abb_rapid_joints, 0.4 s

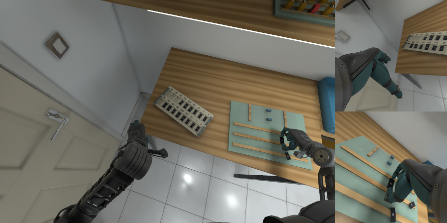R joints -50 16 53 118 49 -53 -6, 200 -608 64, 0 0 -100, 88 -47 0, 19, tips 17 23 107, 17 69 108, 6 45 63, -10 43 56. L joints 15 20 -51 136 -6 -107 52, 368 48 179, 0 0 -100, -100 0 0, 96, tips 15 12 123, 21 -106 124, 4 -106 125, -13 -107 122. Torso joints 555. Base. Head -15 66. Camera 217 -16 756, 39 -11 -92, -27 -96 0
T_ROB_R: MoveAbsJ [-50.2,16.0,52.7,118.2,49.3,-53.1,-5.9], vmax, fine, tool0;
T_ROB_R: g_MoveTo 19.1;
T_ROB_R: Set_thumb [17.0,22.8,106.9];
T_ROB_R: Set_index [17.0,69.1,108.4];
T_ROB_R: Set_middle [6.5,44.8,63.4];
T_ROB_R: Set_ring [-9.9,42.5,56.4];
T_ROB_L: MoveAbsJ [14.7,20.0,-51.1,135.8,-5.8,-106.6,52.0], vmax, fine, tool0;
T_ROB_L: g_MoveTo 96.0;
T_ROB_L: Set_thumb [15.0,12.0,123.1];
T_ROB_L: Set_index [21.1,-105.6,124.2];
T_ROB_L: Set_middle [4.0,-106.2,125.3];
T_ROB_L: Set_ring [-12.6,-106.9,121.5];
Set_torso [555.2];
Set_base [0.0,0.0,0.0];
Set_head [-15.4,66.4];

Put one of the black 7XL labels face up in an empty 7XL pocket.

T_ROB_R: MoveAbsJ [-50.2,16.0,52.6,118.2,49.3,-53.1,-5.8], vmax, fine, tool0;
T_ROB_R: g_MoveTo 4.0;
T_ROB_R: Set_thumb [16.9,27.2,105.7];
T_ROB_R: Set_index [18.0,62.7,106.1];
T_ROB_R: Set_middle [6.5,44.8,63.3];
T_ROB_R: Set_ring [-9.9,42.6,56.3];
T_ROB_L: MoveAbsJ [14.7,20.0,-51.0,135.8,-5.8,-106.6,51.9], vmax, fine, tool0;
Set_base [0.0,0.1,4.9];
